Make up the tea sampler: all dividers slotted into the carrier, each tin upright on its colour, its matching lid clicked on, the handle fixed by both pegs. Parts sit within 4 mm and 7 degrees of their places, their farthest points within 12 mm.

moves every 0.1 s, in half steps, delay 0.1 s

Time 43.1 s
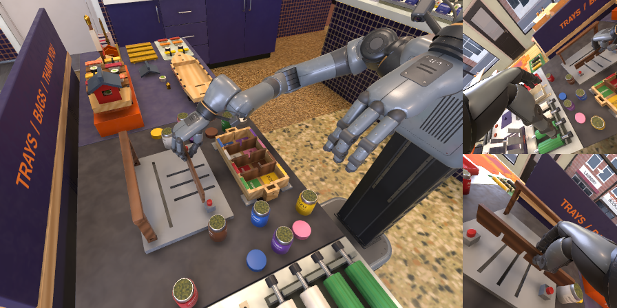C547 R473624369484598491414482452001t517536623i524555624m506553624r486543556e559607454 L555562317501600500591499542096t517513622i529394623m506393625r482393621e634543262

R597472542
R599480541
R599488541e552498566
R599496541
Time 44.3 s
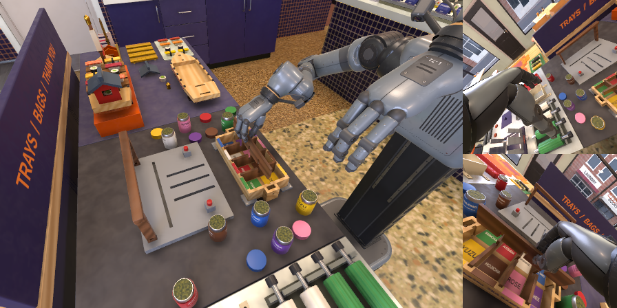C547 R516627388485598491414482452001t517536623i524555624m506553624r486543556e586611480 L555562317501600500591499542096t517513622i529394623m506393625r482393621e634543262

hold
hold
hold
R498510498503498495500
R497518497505496493500
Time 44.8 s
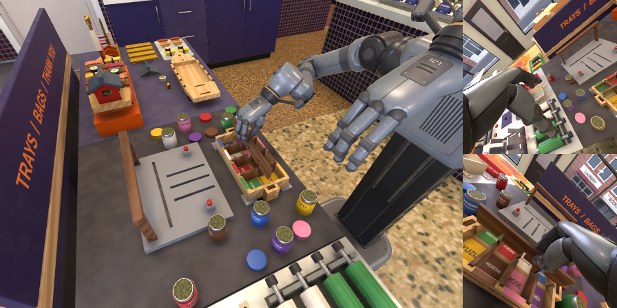C547 R516628388487599492414484451001t517536623i524555624m506553624r486543556e585611480 L555562317501600500591499542096t517513622i529394623m506393625r482393621e634543262

R498516498503498495500
R500514500t504533484m500482489
R500510500
hold
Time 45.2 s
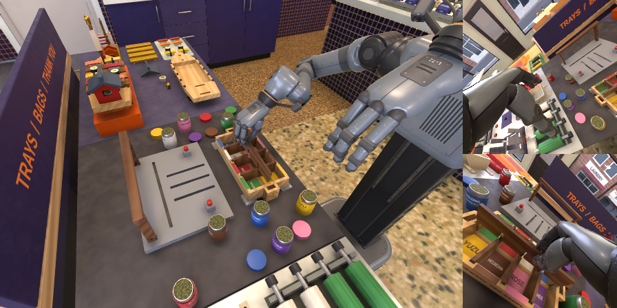C547 R515631388489599493414487450001t517536623i524555624m506553624r486543556e585611479 L555562317501600500591499542096t517513622i529394623m506393625r482393621e634543262

hold
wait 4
R500500500502498500500
R500502500
R500504500502500500500
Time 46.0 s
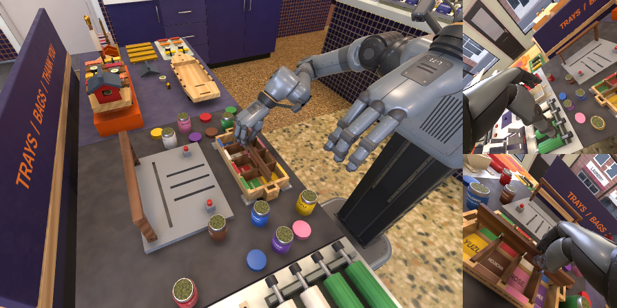C547 R515631388489599494415487449001t517536623i524555624m506553624r486543556e584611479 L555562317501600500591499542096t517513622i529394623m506393625r482393621e634543262

R500506500
R500508500
R500512500
R500512502
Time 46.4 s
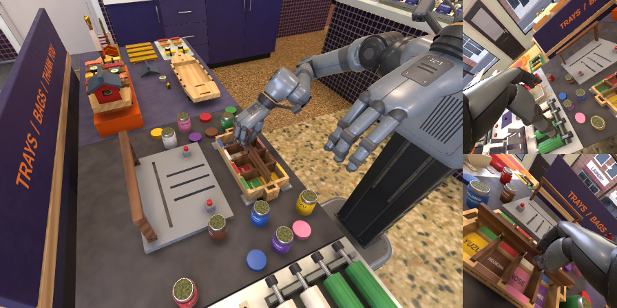C547 R515632387489599494415487450001t517536623i524555624m506553624r486543556e585611479 L555562317501600500591499542096t517513622i529394623m506393625r482393621e634543262

R500512502
R500510500
hold
hold
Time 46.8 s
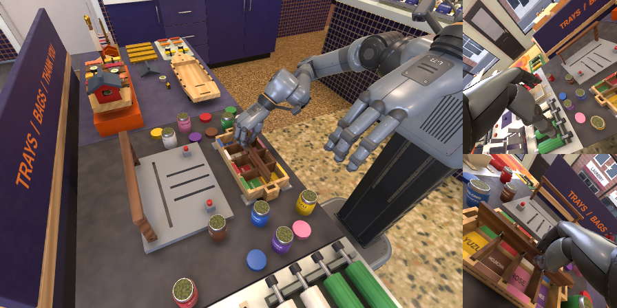C547 R515633388489599494415487450001t517536623i524555624m506553624r486543556e585611479 L555562317501600500591499542096t517513622i529394623m506393625r482393621e634543262

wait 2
R500500500
R502494500
R502494500500498500500
R502494500500496500500
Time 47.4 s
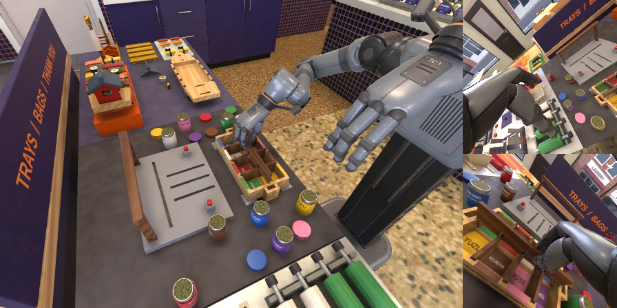C547 R515633388489599494415488449001t517536623i524555624m506553624r486543556e585611479 L555562317501600500591499542096t517513622i529394623m506393625r482393621e634543262

hold
R502498500
R500502500502500502500
R500506500
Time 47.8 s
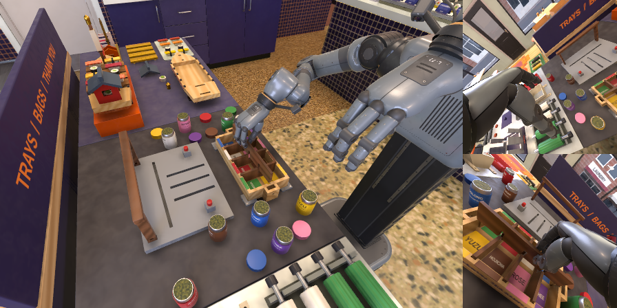C547 R516633388489599495415488448001t517536623i524555624m506553624r486543556e585611480 L555562317501600500591499542096t517513622i529394623m506393625r482393621e634543262

R500506500502500502500
hold
R500506500
hold
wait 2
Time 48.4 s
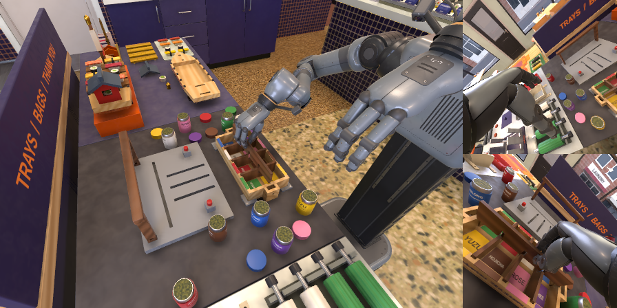C547 R516633388488599495416488448001t517536623i524555624m506553624r486543556e585611479 L555562317501600500591499542096t517513622i529394623m506393625r482393621e634543262

hold
R500500500
R500494500
R500494500502502500500
R500494500500504500500
hold
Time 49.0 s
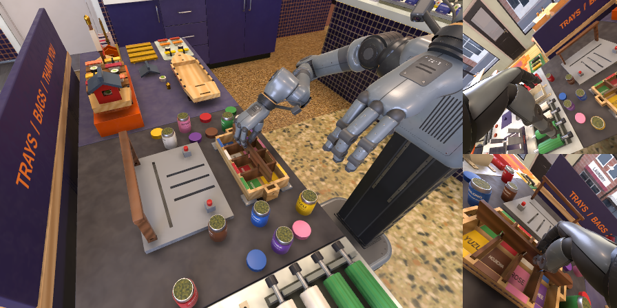C547 R515632388489599496415488449001t517536623i524555624m506553624r486543556e584611479 L555562317501600500591499542096t517513622i529394623m506393625r482393621e634543262

R502498500
R502504498502500502500
R502508498504500501500
R500506500
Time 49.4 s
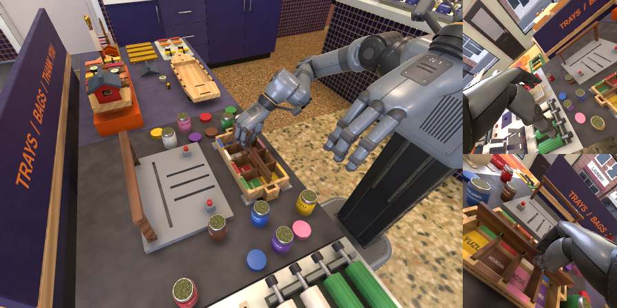C547 R516633387488599497415488449001t517536623i524555624m506553624r486543556e584611479 L555562317501600500591499542096t517513622i529394623m506393625r482393621e634543262

hold
hold
hold
hold
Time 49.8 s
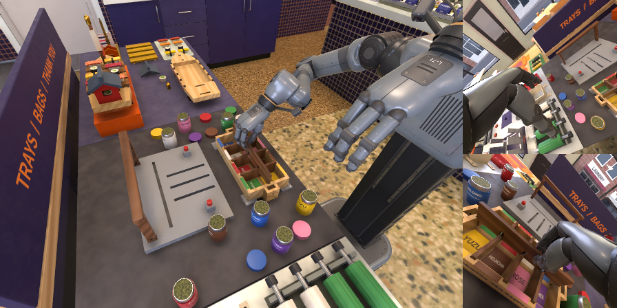C547 R516633387488599497415489449001t517536623i524555624m506553624r486543556e584611479 L555562317501600500591499542096t517513622i529394623m506393625r482393621e634543262

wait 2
R500510502500500498500t505536482i498481491m500480487
R498520502497500497500t505536481m500479487
R498526500
R500530500t505537481
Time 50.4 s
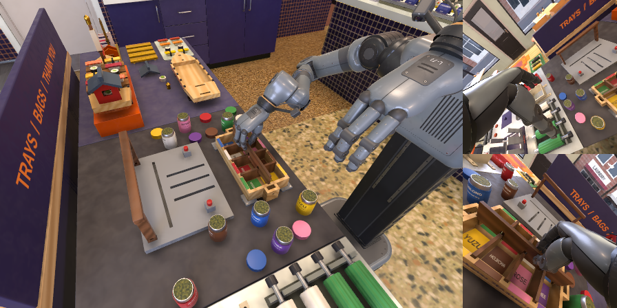C547 R515636388490599496414489449001t517536623i524555624m506553624r486543556e585612479 L555562317501600500591499542096t517513622i529394623m506393625r482393621e634543262

R502530500
R500528500
R500526502
R502520500
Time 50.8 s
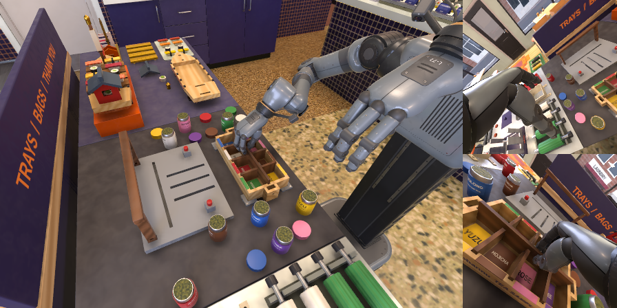C547 R515641388490599496414489449001t517536623i524555624m506553624r486543556e587613479 L555562317501600500591499542096t517513622i529394623m506393625r482393621e634543262

R500514500
hold
hold
hold
hold
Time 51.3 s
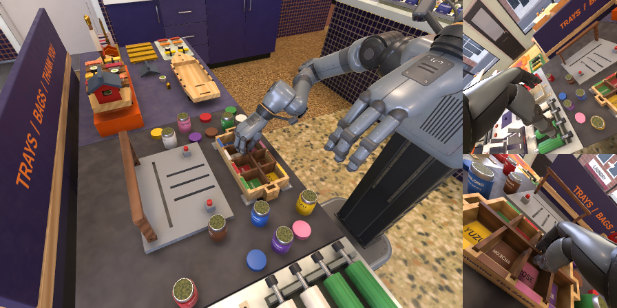C547 R515642387490599496415489449001t517536623i524555624m506553624r486543556e587614479 L555562317501600500591499542096t517513622i529394623m506393625r482393621e634543262

R500502500t502520493i499490496m500489494
R500498500t500499500i500499500m500499500
Ri500501500m500501500
R502496500t500499500i500502500m500502500
R502480502t500499499i500502499m500502499
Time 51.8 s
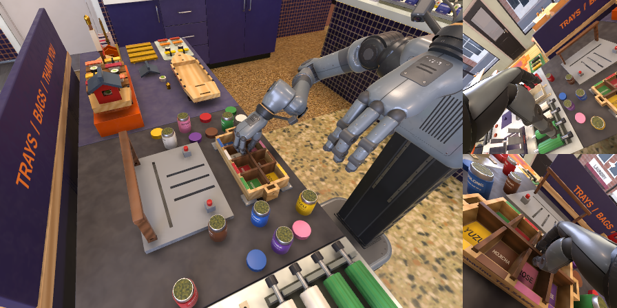C547 R516641388490599496414489449006t517533624i524557625m506555625r486543556e587614479 L555562317501600500591499542096t517513622i529394623m506393625r482393621e634543262

R501460504t500498499i500502499m500502499
R496452517500496500500t500492500i501509500m500511500r500499504e493472516
R487454534500492500500t500488500i501514500m500517499r500499505e500462527
R484466547502480498500t500484501i502517501m500519500r500499505
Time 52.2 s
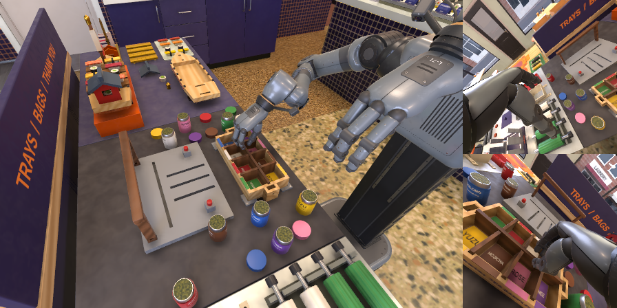C547 R514633391490599496416489447021t517527623i525565624m506565624r487542559e586608482 L555562317501600500591499542096t517513622i529394623m506393625r482393621e634543262

R482480555503470495500t500483500i502517500m500518500r500499506
R477484562503464495500t500482500i502517500m500517500r500499505
R472486570503464495500t500487500i501513500m500513500r500499504
R473486574503464495500r500500502
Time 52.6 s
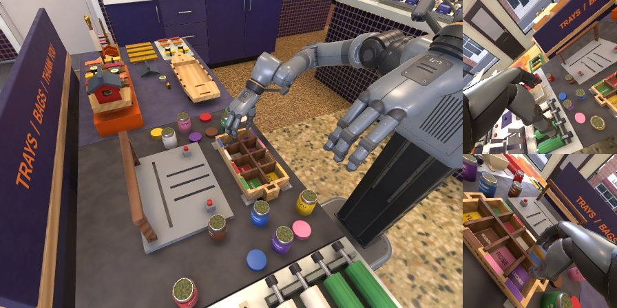C547 R508629407495600496434494425065t517506623i527587625m506587624r487540566e589598489 L555562317501600500591499542096t517513622i529394623m506393625r482393621e634543262

R474486575503464495500
R473488574503464495500i500501500r500500501
R474490569505464495500
R477494561505462495500
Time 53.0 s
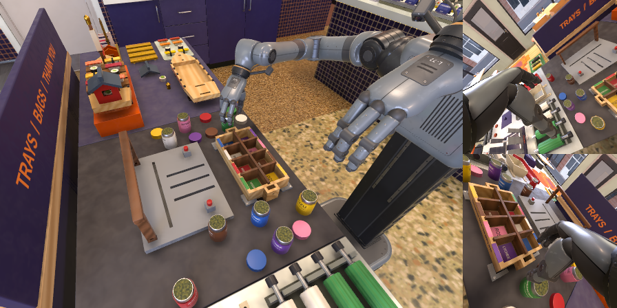C547 R502626423498600498456498410068t517504624i527588625m506589624r487540567e588593491 L555562317501600500591499542096t517513622i529394623m506393625r482393621e634543262

R481500551503464495500
R486512540502478498500
R492518528
R496516517
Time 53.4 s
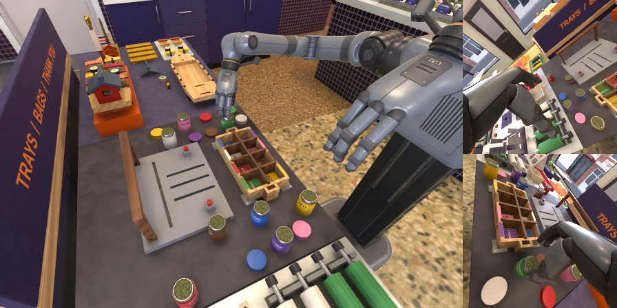C547 R500629431500600499469499405068t517504624i527588625m506589624r487540567e585593489 L555562317501600500591499542096t517513622i529394623m506393625r482393621e634543262

R498510509
R498504502
hold
hold
hold
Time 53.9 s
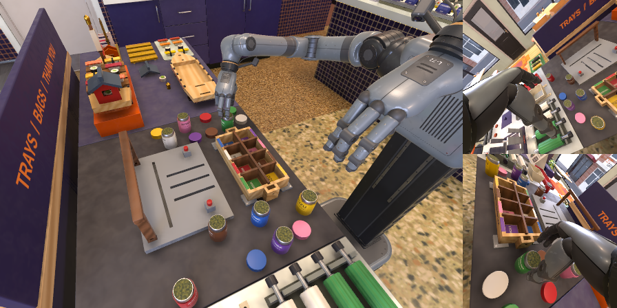C547 R499630432500600499468499405068t517504624i527588625m506589624r487540567e585593489 L555562317501600500591499542096t517513622i529394623m506393625r482393621e634543262

hold
R496516499t500505500i500495500m500495500
R494530499500502500500
R494534499t500505500m500495500
R498532500t500505500i500495500m500495500
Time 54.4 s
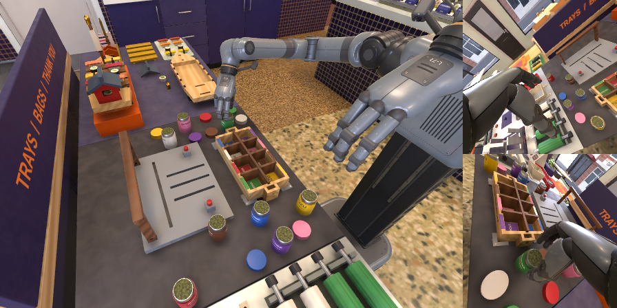C547 R498636432500600499468499405059t517509624i527584625m506584624r487540567e585595488 L555562317501600500591499542096t517513622i529394623m506393625r482393621e634543262

R500518500t500505500i500495500m500495500
Ri500495500m500495500
Rt500504500i500495500m500495500
Rt500504500i500495500m500495500
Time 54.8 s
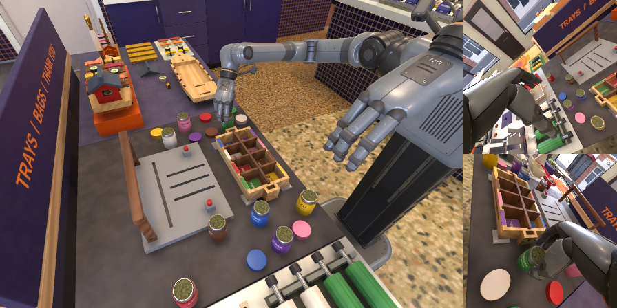C547 R498637432500600499468499405047t517514624i526578625m506578624r487540567e585596488 L555562317501600500591499542096t517513622i529394623m506393625r482393621e634543262

R500500500t500504500i500495500m500495500
Rt500504500i500495500m500495500
Rt500504500i499495500m500495500
Rt500499500i500499500m500495500
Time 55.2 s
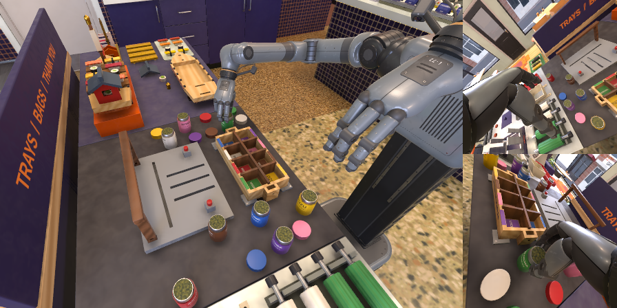C547 R498637432500600499468499405041t517515624i526573625m506572625r487540567e585596488 L555562317501600500591499542096t517513622i529394623m506393625r482393621e634543262

Rt501505499i500497499m500499499
Rt501516497i499493498m500495498r500500497
R500498500t501521496i499491498m500494497
R502478500t501519497m500493498r500500497
R503454495t502519497i499490498m500491498r500500497
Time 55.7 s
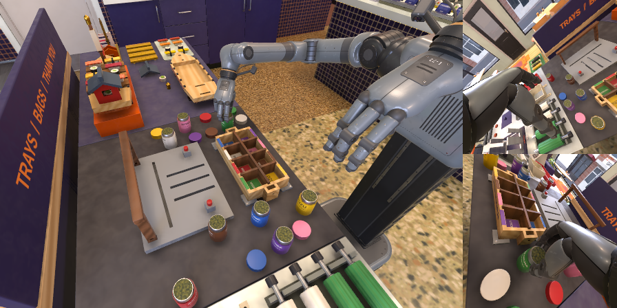C547 R498636432500600499468499405038t516518623i526573624m506572624r487540564e585596488 L555562317501600500591499542096t517513622i529394623m506393625r482393621e634543262

R504430483t502519496i499489498r500500497
R510416469t502521496i499488498m500489497r500500497
R517420447t503523495i499487497m500488496r500500497e482464502
R521434430t503526494i499486497m500487496e479468498
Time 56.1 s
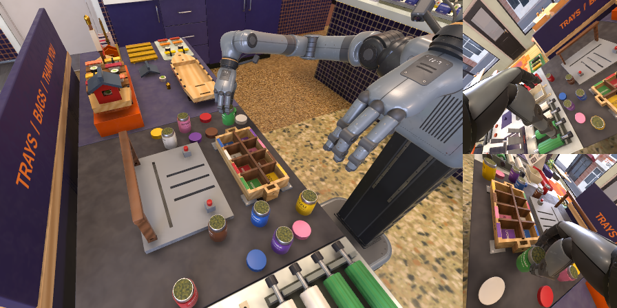C547 R500619425500600499468499405037t516518623i526572625m506572624r487540560e582590489 L555562317501600500591499542096t517513622i529394623m506393625r482393621e634543262

R525452419500502500500r500501497e475480491
R526466412
R526480406500502500500
R528490404r500501499
